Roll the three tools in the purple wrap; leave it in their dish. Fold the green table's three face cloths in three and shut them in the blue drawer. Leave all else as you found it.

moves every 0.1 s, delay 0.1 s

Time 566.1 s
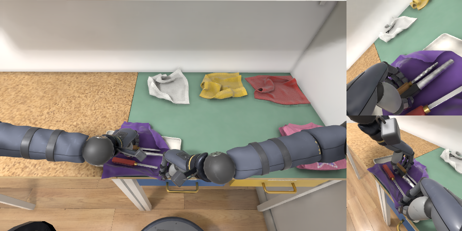C552 R494642290460588476450500587000t514540625i521550625m504548626r487547622l472549609e604581289 L464648316500600501481501402033t515478625i522429625m504430626r487431621l472434609e383572284 E505552

Lt500503500i500496500m500496500r500496500l500495500
hold
Lt500503500i500499500r500497500l500493500
Lt500501500i500501500
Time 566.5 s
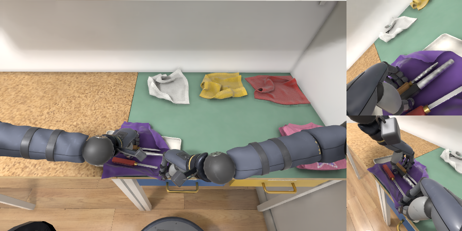C552 R494642290460588477450500587000t514540625i521550625m504548626r487547622l472549609e604581289 L464648316500600501481501402040t515481625i521425625m504426626r487427621l472428609e383572284 E505552

hold
hold
hold
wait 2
L500492500
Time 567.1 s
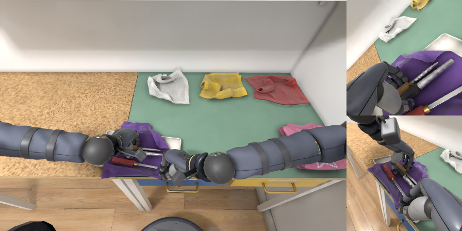C552 R494642290460588476450500587000t514540625i521550625m504548626r487547622l472549609e604581289 L464648316500600501481501402041t515481625i521426625m504425626r487426621l472423609e383572284 E505552

L499484500
L499483499
L498486499500501500500
L496489498500506500500
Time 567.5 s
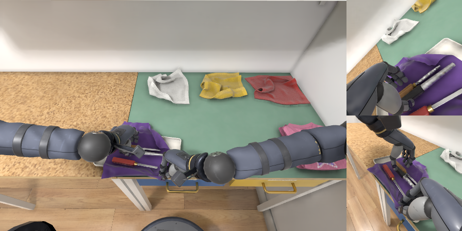C552 R494642290460588477450500587000t514540625i521550625m504548626r487547622l472549609e604581289 L464641316501600501480501402041t515481625i521426625m504425626r487426621l472423609e381569282 E505552

L492492496500511500500e488487485
L488495491500515500500e482484477
L484495488500516500500e479487468
L480496485500517500500e478487461
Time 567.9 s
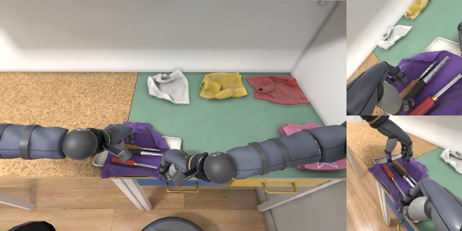C552 R494642290460588476450500587000t514540625i521550625m504548626r487547622l472549609e604581289 L459638313500600501461501408041t515481625i521426625m504425626r487426621l472423609e374563272 E505552

L478497483500517500500
L479497483500517500500
L481498484499517500500
L483500485500517500500
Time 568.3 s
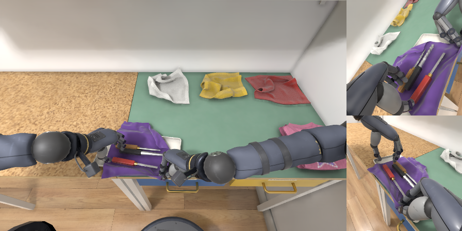C552 R494642290460588476450500587000t514540625i521550625m504548626r487547622l472549609e604581289 L450637305501600500439501421041t515481625i521426625m504425626r487426621l472423609e367558254 E505552

L484502485500517501500
L485503485500517501500
L486504485500517501500
L487506485501517502500
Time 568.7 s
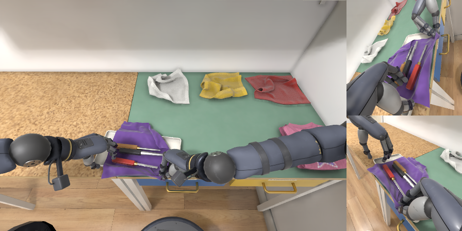C552 R494642290460588476450500587000t514540625i521550625m504548626r487547622l472549609e604581289 L443638299500600501421500439041t515481625i521426625m504425626r487426621l472423609e365557242 E505552

L488507485501516501500
L493504491500510501500
L498501497
hold
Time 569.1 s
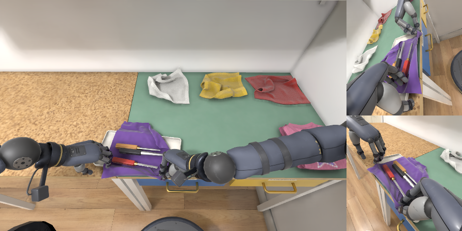C552 R494642290460588477450500587000t514540625i521550625m504548626r487547622l472549609e604581289 L440640295499600502413500451041t515481625i521426625m504425626r487426621l472423609e364557237 E505552

hold
R500500501 L500500501
R500500503 L500500503 B498500500
R500500505 L500500506 B495500500
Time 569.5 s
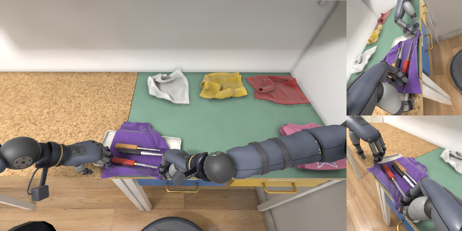C553 R494642291460588476450500587000t514540625i521550625m504548626r487547622l472549609e604581289 L440640295498600501413499451041t515481625i521426625m504425626r487426621l472423609e364557238 E505552

R501500507 L501500507 B492500499
R502499509 L502500509 B489500498
R503499512 L502500512 B488500497
R502500514 L502499514 B487500496
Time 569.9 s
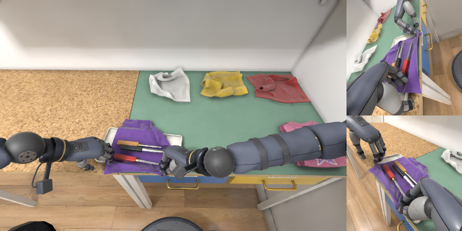C552 R494642294460588476450500587000t514540625i521550625m504548626r487547622l472549609e604580290 L440640299498600501413499452041t515481625i521426625m504425626r487426621l472423609e365557242 E505552

R502500514 L502499516500501500500 B486500497
R502500514e499490504 L502500515 B485500497
R501500514 L501500514 B485500497
R501500514 L501500514 B486500497
